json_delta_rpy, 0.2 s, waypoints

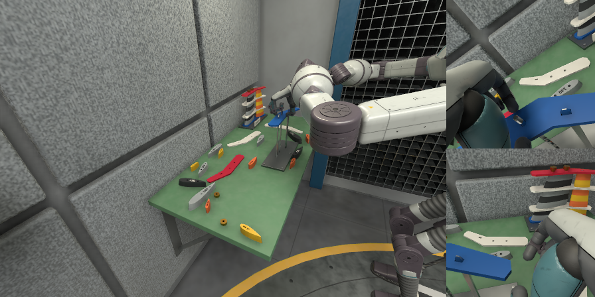R 684 -150 1029, 22 47 -85, 90 -43 0, 26, tips 24 26 133, 25 91 135, 8 54 93. L 741 16 1038, -2 0 -100, -100 1 2, 27, tips 24 -26 134, 25 -90 136, 8 -56 79. Base. Camera 462 1007 1422, 48 -73 -49, -85 -51 -8

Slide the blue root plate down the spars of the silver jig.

{"right": {"position": {"x": 10.2, "y": 22.3, "z": -0.5}, "rotation": {"roll": 0.0, "pitch": -0.1, "yaw": 0.0}, "thumb": {"thumb_x": 0.1, "thumb_y": -0.1, "thumb_z": -0.1}, "index": {"index_x": -0.5, "index_y": -0.4, "index_z": 0.0}, "middle": {"middle_x": 0.0, "middle_y": 0.0, "middle_z": -0.6}}, "left": {"position": {"x": 0.0, "y": 0.1, "z": 0.3}, "grip": 0.10, "thumb": {"thumb_x": 1.6, "thumb_y": -23.2, "thumb_z": -8.8}, "index": {"index_x": 4.0, "index_y": 23.5, "index_z": -10.0}, "middle": {"middle_x": 0.0, "middle_y": 0.7, "middle_z": 0.6}}, "base": {"forward": 0.1, "left": -0.1, "turn_left": 0.0}}
